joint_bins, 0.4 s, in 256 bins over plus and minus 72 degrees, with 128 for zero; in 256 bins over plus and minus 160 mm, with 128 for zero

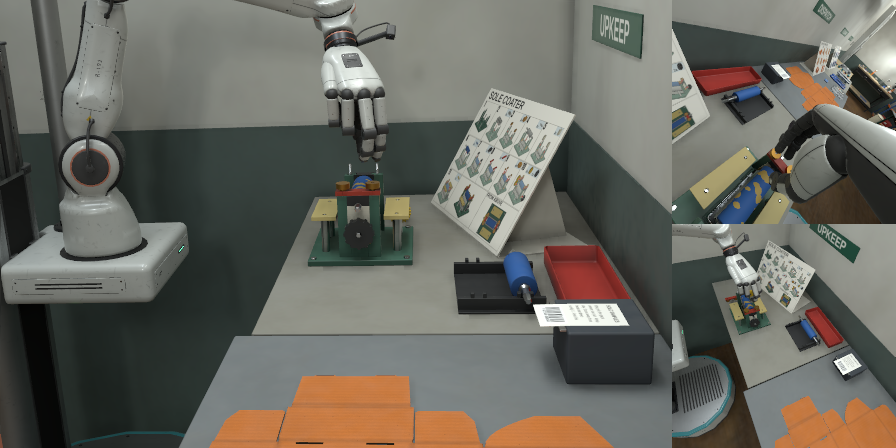R joints -15 7 99 -63 89 71, 592 10 214, -1 2 -100, 31 -95 -2, 33, tips 21 38 176, 33 93 178, 9 93 178, -14 57 94, -30 55 85. Torso joints 441. Base. Camera 669 -1569 532, -9 96 -28, 100 8 -5

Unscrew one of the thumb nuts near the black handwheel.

134 135 126 128 129 137 60 128 129 128 128 128 128 128 128 128 128 128 128 128 128 128 128 128 128 128
